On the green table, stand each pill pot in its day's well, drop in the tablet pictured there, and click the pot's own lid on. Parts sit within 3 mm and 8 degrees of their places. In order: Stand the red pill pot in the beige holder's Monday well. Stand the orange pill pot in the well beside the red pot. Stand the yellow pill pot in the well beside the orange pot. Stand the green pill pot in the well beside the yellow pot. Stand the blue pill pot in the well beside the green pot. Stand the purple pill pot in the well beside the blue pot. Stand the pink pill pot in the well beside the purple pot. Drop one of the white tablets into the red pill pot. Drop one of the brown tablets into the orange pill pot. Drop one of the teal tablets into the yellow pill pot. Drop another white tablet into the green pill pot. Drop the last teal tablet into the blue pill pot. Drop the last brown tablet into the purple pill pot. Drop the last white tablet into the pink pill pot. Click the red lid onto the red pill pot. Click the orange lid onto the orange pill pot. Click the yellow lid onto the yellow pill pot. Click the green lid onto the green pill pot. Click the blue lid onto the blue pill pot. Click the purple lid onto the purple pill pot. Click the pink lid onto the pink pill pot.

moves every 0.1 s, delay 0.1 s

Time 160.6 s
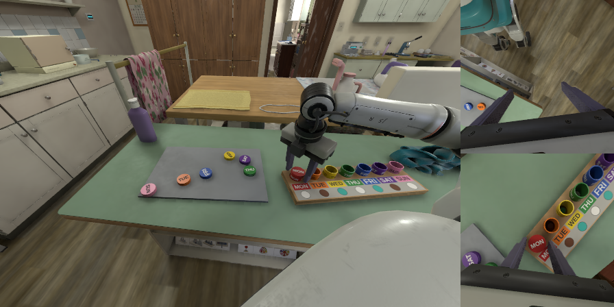C540 R561598339517598513561500421058e619539304 L406548260500600500415500447128e384508193 E468540

R497496500
R490486500500499500500
R478480500500497500507
R461483499500494500500
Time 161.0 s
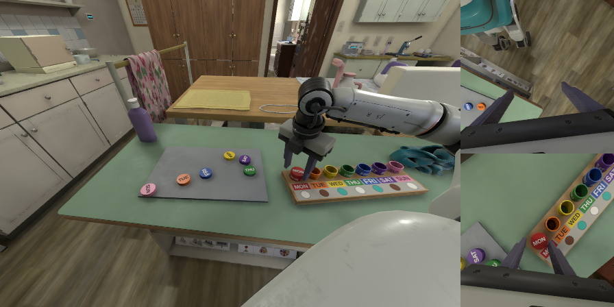C540 R556593339517598514563500422065e615538309 L406548260500600500415500447128e384508193 E468540

R450488499500492500500
R445493500499490500500
R445497499499488500500e454494531
R444500499500486501500e456490525
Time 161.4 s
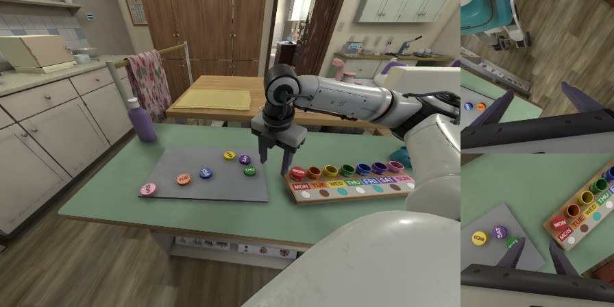C540 R533589339515598515574499432065e596536324 L406548260500600500415500447128e384508193 E468540

R444500499500485501500e454490521
R444500499500485501500e454491517
R444500499500485501500
R445500499500485501500 L500500500
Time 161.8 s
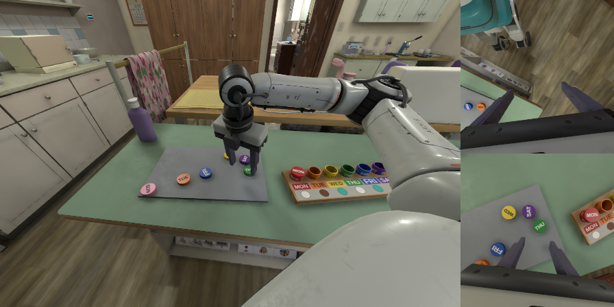C540 R508588338511598518587499451065e575532332 L406548260500600500415500447128e384508193 E468540

R444500499500485501500
R444501499500486501500
R445502500500487501500
R446505500500488501500
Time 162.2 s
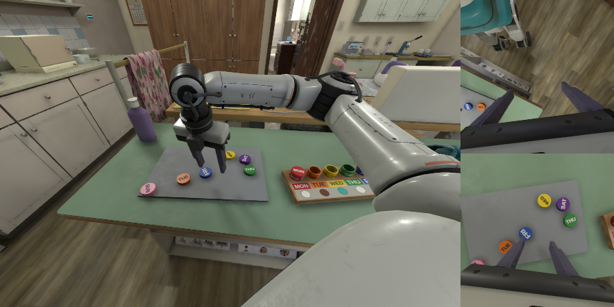C540 R484589338507598519595499470065e553531334 L406548260500600500415500447128e384508193 E468540

R450509499500491501500
R459514500500494501500
R471517500500496501500
R484516501
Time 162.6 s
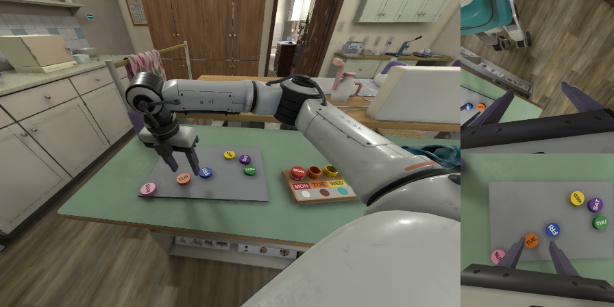C540 R465594337505598519598499480065e537534331 L406548260500600500415500447128e384508193 E468540

R494512501500499501500
R498507501
hold
hold
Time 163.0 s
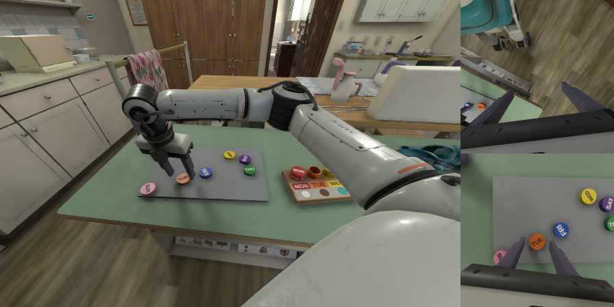C540 R463597337504598519598500481065e535535331 L406548260500600500415500447128e384508193 E468540

R501507500
R501514500
R501514500
R500511500
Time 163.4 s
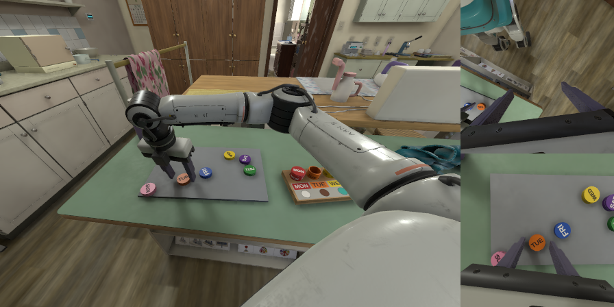C540 R464602337504598519598500481065e536537331 L406548260500600500415500447128e384508193 E468540

hold
hold
R500500500500500500470
hold
hold
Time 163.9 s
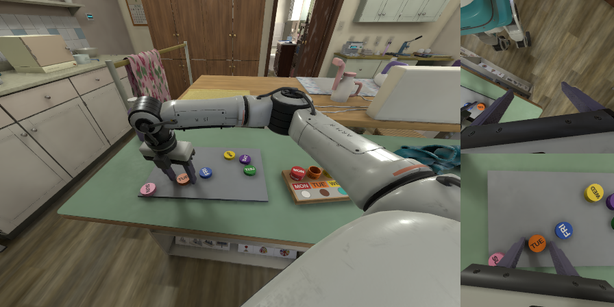C540 R464603337504598519598500481064e536538331 L406548260500600500415500447128e384508193 E468540

hold
hold
hold
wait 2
R503488500
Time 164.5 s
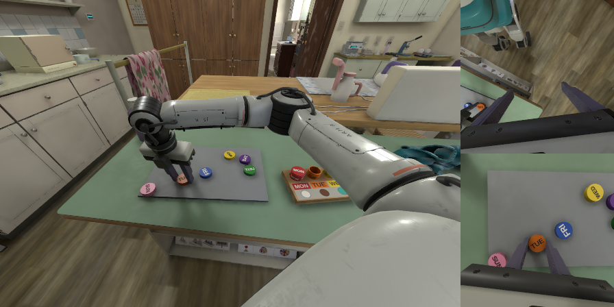C540 R464603337504598519598500481045e536538331 L406548260500600500415500447128e384508193 E468540

R508475500500501500500
R521469501500502501500
R535471501500504500500
R545478501500506500500
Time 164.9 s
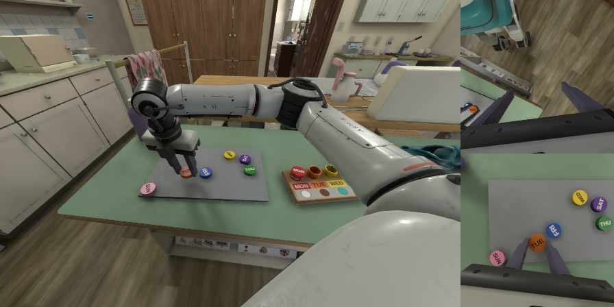C540 R473591338503598520598501478045e545533333 L406548260500600500415500447128e384508193 E468540

R550487501500508499500
R553494501499509499500e546495501
R553498501499510499500
R554500501499512499500
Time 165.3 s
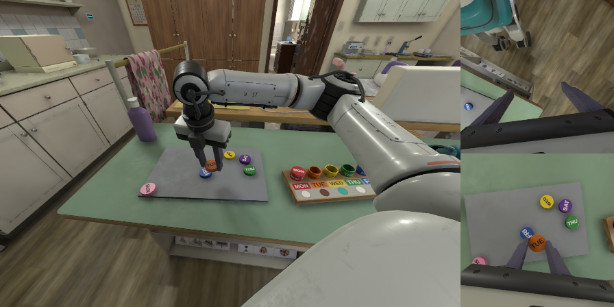C540 R495587338506598519594501466045e565531333 L406548260500600500415500447128e384508193 E468540

R554501501499512499500
R553501501499512499500
R553501501500513499500
R553500501500513499500
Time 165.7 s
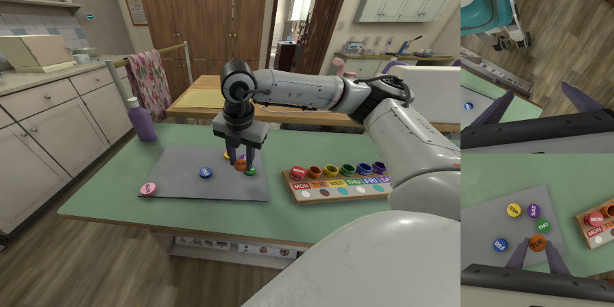C540 R518588339509598517586501449045e586533329 L406548260500600500415500447128e384508193 E468540

R553500502500513499500
R553500502499512499500
R553500501499512499500
R553500501500511500500
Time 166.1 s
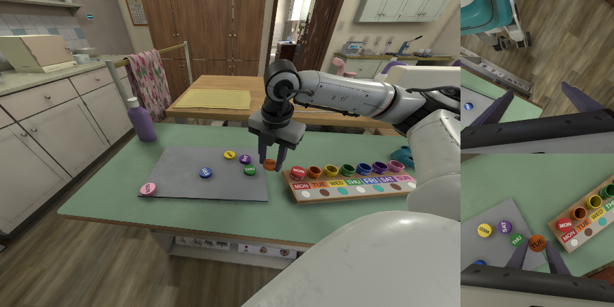C540 R542588340513598514575500433045e606535317 L406548260500600500415500447128e384508193 E468540

R552501501500510500500
R551502501500509499500
R549503502500508499500
R542504502500506499500
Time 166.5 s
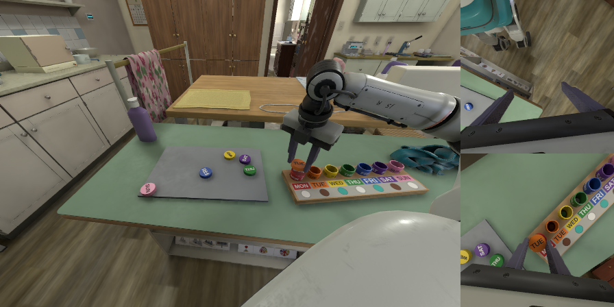C540 R564588340514598513565500424045e622538301 L406548260500600500415500447128e384508193 E468540

R534506501500504499500
R523507501500503500500
R513507500
R505505500
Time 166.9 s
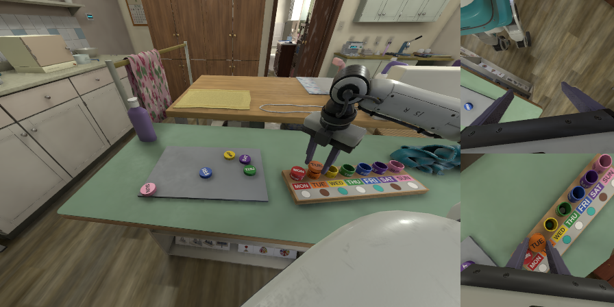C540 R575591340515598512561500421045e627539292 L406548260500600500415500447128e384508193 E468540

hold
hold
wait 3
R500501500
R500502500
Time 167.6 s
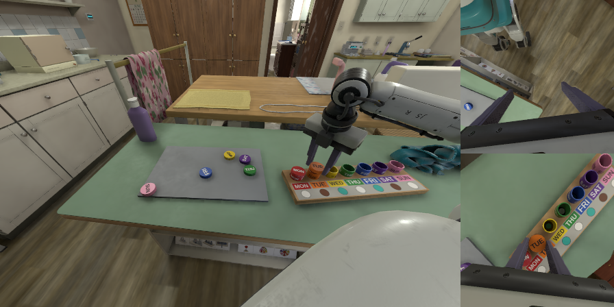C540 R576592340515598512561500421045e627539292 L406548260500600500415500447128e384508193 E468540

R500504500
R500505500
R500506500
R500506500
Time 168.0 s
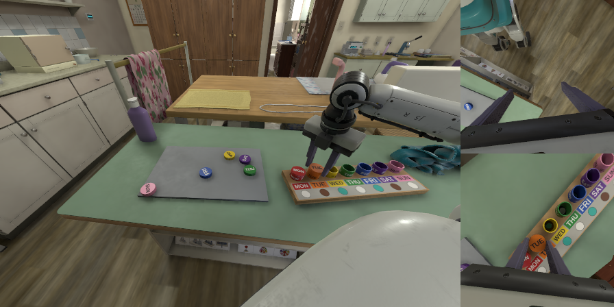C540 R576593341515598512561501421045e627539291 L406548260500600500415500447128e384508193 E468540

R500507499
R500509499
R500512498
R501514498
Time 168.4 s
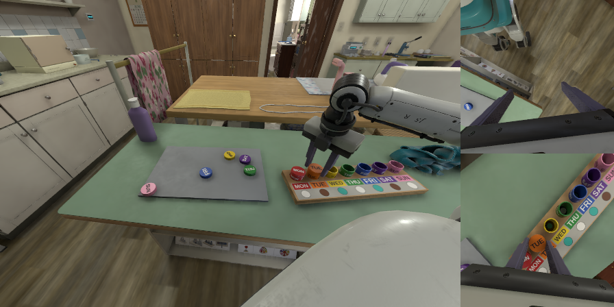C540 R575594341515598514561502421045e628539291 L406548260500600500415500447128e384508194 E468540

R501515498
R501517497
R502517496
R502514498
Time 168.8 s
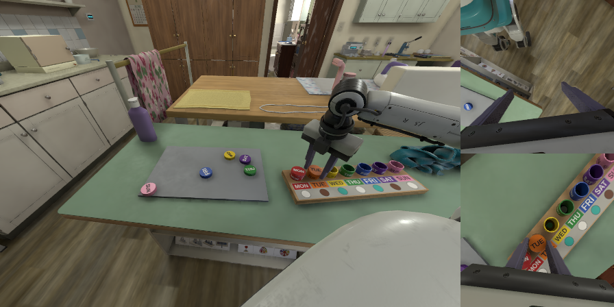C540 R575596340515598514561501421045e628539291 L406548260500600500415500447128e384508194 E468540

R502515497498500500500
R502516496
R502518495
R502519495
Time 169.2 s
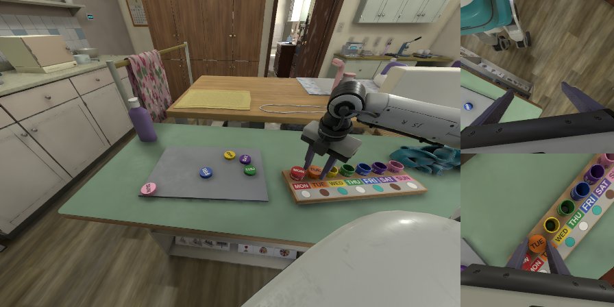C540 R576597341516598515561502421045e628539291 L406548260500600500415500447128e385508194 E468540

hold
hold
hold
R502507496
R501501496
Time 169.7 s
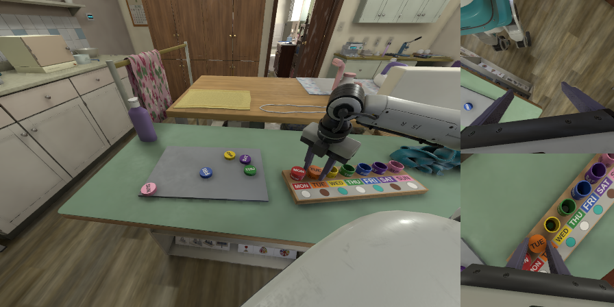C540 R576598341516598515561502421044e628539291 L406548260500600500415500447128e385508194 E468540

R501500496
hold
hold
hold
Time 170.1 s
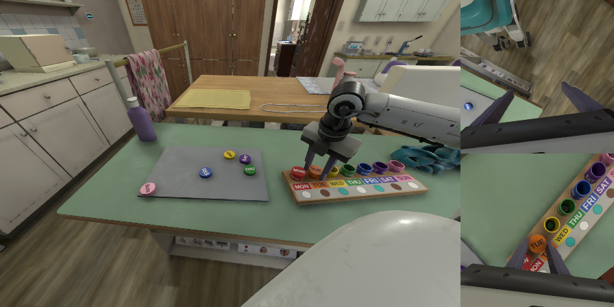C540 R575598340515598513561501421044e628538290 L406548260500600500415500447128e384508193 E468540

R501501498499500500514
hold
hold
hold
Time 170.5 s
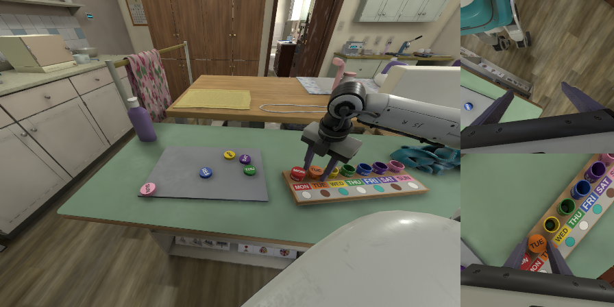C540 R575598339515598512561501421058e628539290 L406548260500600500415500447128e384508193 E468540

R500498500
R500488500
R499479501
R494479503500499499500
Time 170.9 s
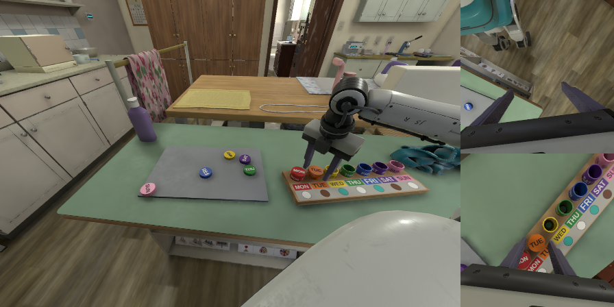C540 R575593339515598512561500421058e628538291 L406548260500600500415500447128e384508193 E468540

R487484506500496499507
R475491510499492500500
R465497514500487500500
R463500515500484500500e478495529
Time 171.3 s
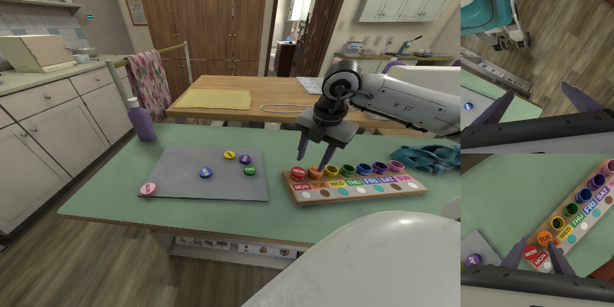C540 R567588343514598513568500427065e624538298 L406548260500600500415500447128e384508193 E468540

R465501514500483500500e479495525
R468501513500483500500e482496520
R470500512500483501500e483498518
R471499512501483501500e484496515
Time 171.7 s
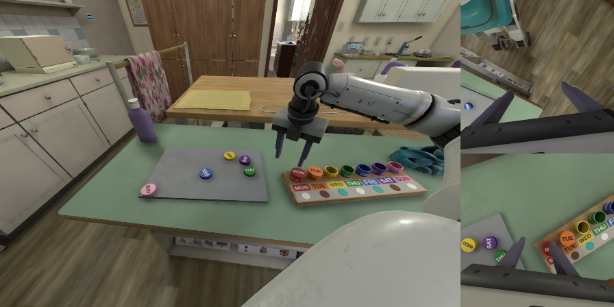C540 R551589349510598516586499449065e613537312 L406549260500600500415500447128e384509193 E468540

R472500512501482500500e484497515
R473500511500482500500
R473501511500483501500
R473500511501483501500
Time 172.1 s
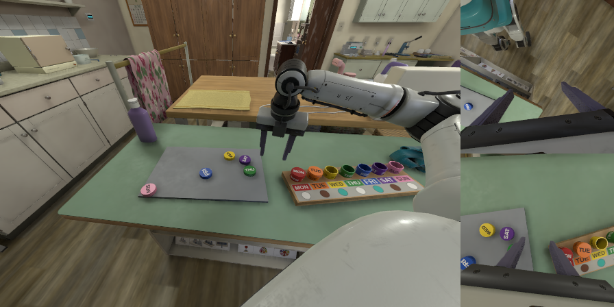C540 R539589354505598518597500474065e605536318 L406548260500600500415500447128e384508193 E468540

R473500511501482500500
R473500511500483500500
R472500512500483501500
R470501512500483501500
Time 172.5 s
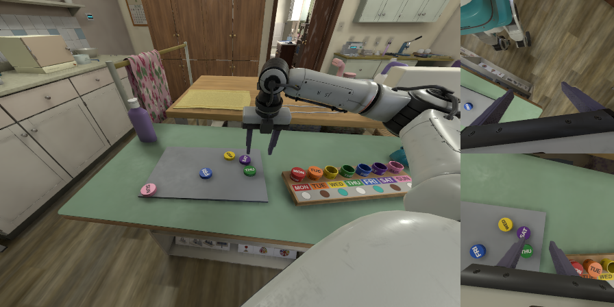C540 R526589359500598519600500500065e597535324 L406548260500600500415500447128e384508193 E468540

R468502513500483500500
R465504514501483500500
R464507515501484501500
R467512513500487501500
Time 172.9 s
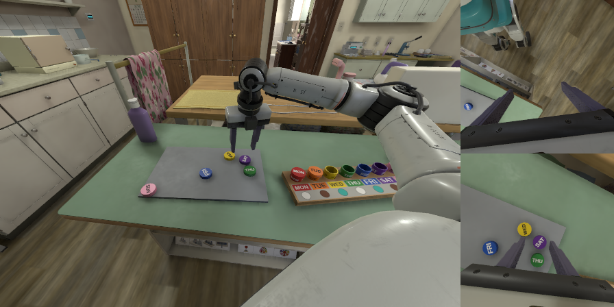C540 R511591365495598519597500526065e585536329 L406548260500600500415500447128e384508193 E468540

R473516511500491500500
R483516507501495500500
R493513503501498501500
R499507501
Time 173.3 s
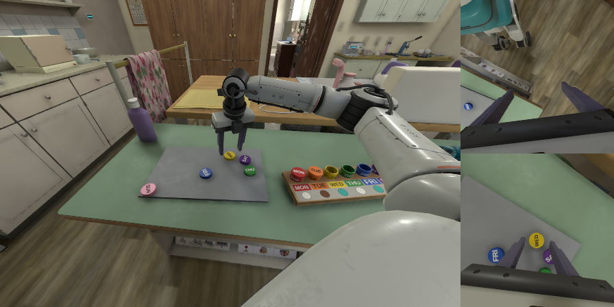C540 R503598369493598518594500535065e578538331 L406549260500600500415500447128e384508193 E468540

hold
hold
hold
R500507500
R499514500
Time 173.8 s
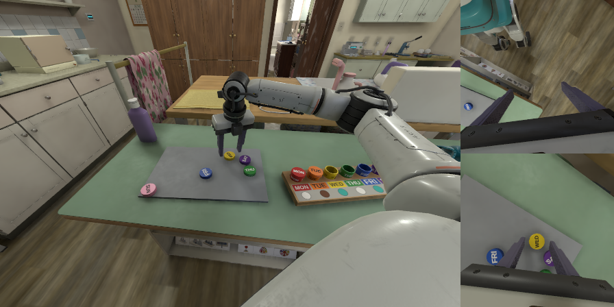C540 R503598369493598519594500535065e579539331 L406548260500600500415500447128e384508193 E468540

R500514500e501501500
R500510500
R500505500
hold
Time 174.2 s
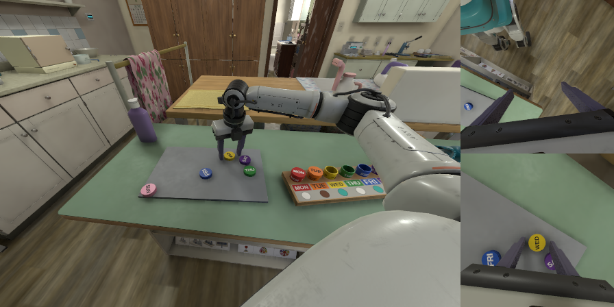C540 R503604369493598518594500535065e579540331 L406549260500600500415500447128e384509193 E468540

hold
R500500500500500500471
hold
hold
hold
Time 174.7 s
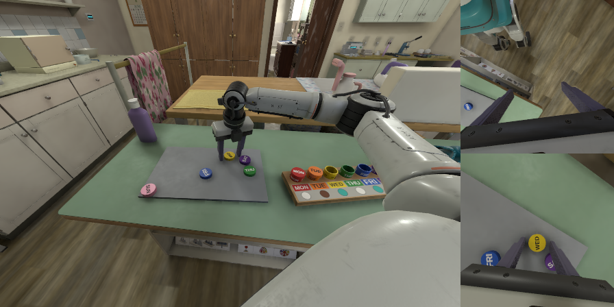C540 R503604369493598518594500535044e579540331 L406549260500600500415500447128e384509193 E468540

hold
hold
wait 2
R503487499
R508474498500502500500
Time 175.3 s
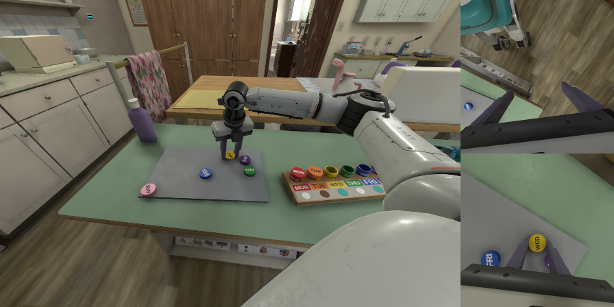C540 R504602368493598518594500535044e579539331 L406549260500600500415500447128e384508193 E468540

R522468493500506500500
R535471489500510500500
R543479487499513500500
R545489486499516499500
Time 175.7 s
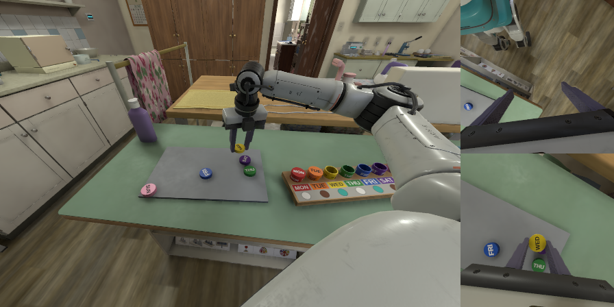C540 R517590364495598520598501521044e591536327 L406549260500600500415500447128e384509193 E468540

R542495487499518499500
R539498487499518499500
R537500488499518499500
R535500489500518500500
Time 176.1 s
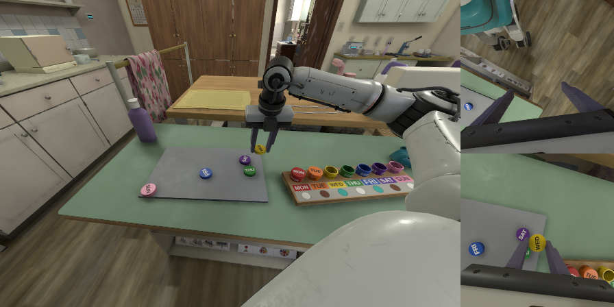C540 R535589359501598520600500494044e603536320 L406549260500600500415500447128e384509193 E468540

R534500489500518500500
R533500490499518500500
R533501490499518499500
R533501490500518499500
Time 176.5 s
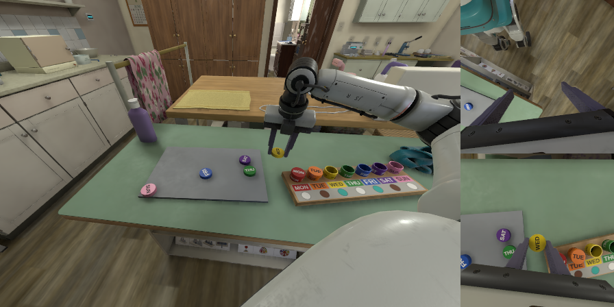C540 R550589354506598518594500467044e613537312 L406549260500600500415500447128e384509193 E468540

R534500489500518500500
R535500489499518500500
R536500489499518499500
R538500488500518499500
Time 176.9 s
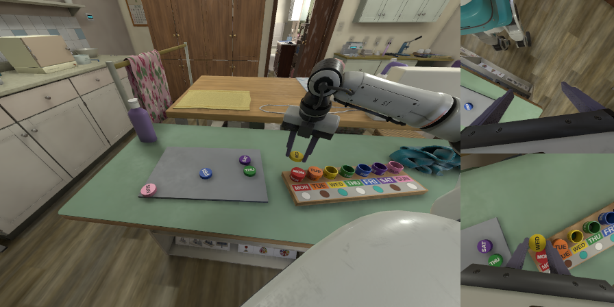C540 R565589350511598516582500442044e621538302 L406549260500600500415500447128e384509193 E468540

R541501487500517500500
R543503486500516500500e519505467
R540505487500514499500e516506469
R534506490500510499500e512505473 Le499501500
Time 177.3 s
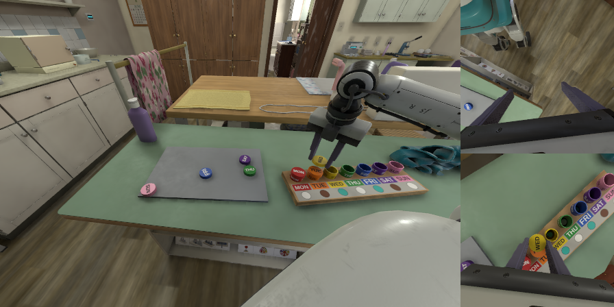C540 R583589344515598513565500424044e629539288 L406548260500600500415500447128e384508193 E468540

R524507493499506500500
R514507496499503500500
R506505498
hold
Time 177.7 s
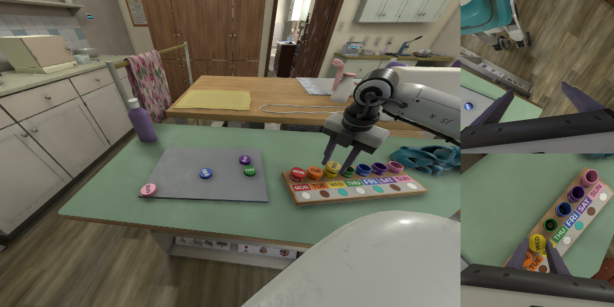C540 R590593342515598511561500421044e632540281 L406549260500600500415500447128e384509193 E468540

hold
hold
R500501500
R500502501
R500503501
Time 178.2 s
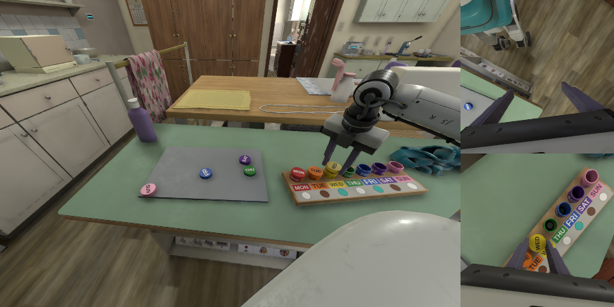C540 R590593342516598511561500421044e632540281 L406549260500600500415500447128e384509193 E468540

R500505500
R500506500
R500505500
R500505499
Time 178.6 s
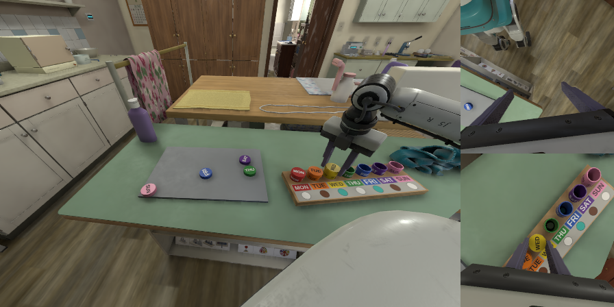C540 R590595342516598511561500421044e632540281 L406549260500600500415500447128e384509193 E468540

R500506499
R501506499
R500505498
R500508498500500500500
